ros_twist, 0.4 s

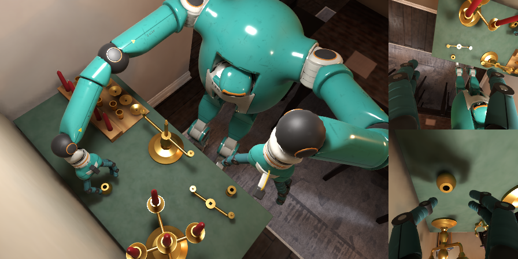R 634 -199 76, -3 39 -92, -100 -1 3, 60, tips 0 -39 145, 12 38 146, -12 37 146. L 489 208 443, 0 0 -100, 0 -100 0, 126, tips 0 75 145, 12 -74 147, -12 -74 147. Base. Camera 746 138 1014, -44 -17 -88, -52 85 10

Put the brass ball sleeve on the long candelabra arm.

right_twist: {linear: {x: 0.027, y: -0.009, z: -0.021}, angular: {x: -0.03, y: -0.04, z: -0.41}}
right_gripper: {position: 0.060}
right_thumb: {thumb_x: 0.000, thumb_y: 0.000, thumb_z: 0.000}
right_index: {index_x: 0.000, index_y: 0.000, index_z: 0.000}
right_middle: {middle_x: 0.000, middle_y: 0.000, middle_z: 0.000}
left_twist: {linear: {x: 0.000, y: 0.000, z: 0.000}, angular: {x: 0.00, y: 0.00, z: 0.00}}
left_gripper: {position: 0.126}
left_thumb: {thumb_x: 0.000, thumb_y: 0.000, thumb_z: 0.000}
left_index: {index_x: 0.000, index_y: 0.000, index_z: 0.000}
left_middle: {middle_x: 0.000, middle_y: 0.000, middle_z: 0.000}
cmd_vel: {linear: {x: 0.000, y: 0.000}, angular: {z: 0.000}}
